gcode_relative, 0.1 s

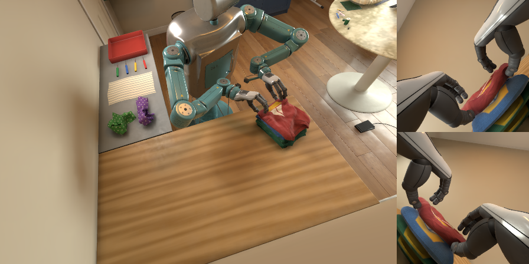R 539 -62 98, 76 13 -64, 62 16 77, 28, tips 15 25 124, 21 68 126, 4 69 125. L 542 53 98, 76 -15 -63, -61 18 -77, 27, tips 15 -26 124, 21 -68 125, 4 -68 125. Base. Camera 854 -586 818, -49 26 -83, 61 78 -12

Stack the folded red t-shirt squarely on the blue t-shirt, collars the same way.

T1 G91 G1 X-6.3 Y0.2 Z1.0 A0.0 B1.1 C0.0 S28.2
T2 G91 G1 X-6.2 Y0.2 Z1.5 A0.0 B0.9 C0.0 S27.2
